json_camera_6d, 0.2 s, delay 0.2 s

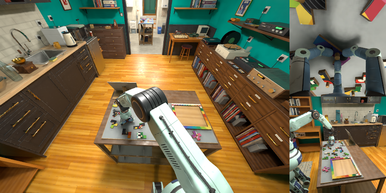R -151 206 831, -1 69 72, 66 -54 52, 25, tips 0 -21 133, 18 10 133, -18 10 133. Base. Camera 1563, 0 -70 -72
{"arm": {"position": [-0.151, 0.206, 0.831], "rotation": [-0.751, -0.481, 0.453, 0.661, -0.539, 0.523], "gripper": 0.025, "thumb": [0.000, -0.021, 0.133], "index": [0.018, 0.010, 0.133], "middle": [-0.018, 0.010, 0.133]}, "base": [0.000, 0.000, 0.000]}

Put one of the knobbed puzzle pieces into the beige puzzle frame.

{"arm": {"position": [-0.151, 0.207, 0.833], "rotation": [-0.751, -0.481, 0.453, 0.661, -0.539, 0.523], "gripper": 0.026, "thumb": [0.000, -0.021, 0.132], "index": [0.018, 0.010, 0.133], "middle": [-0.018, 0.010, 0.133]}, "base": [0.000, 0.000, 0.000]}
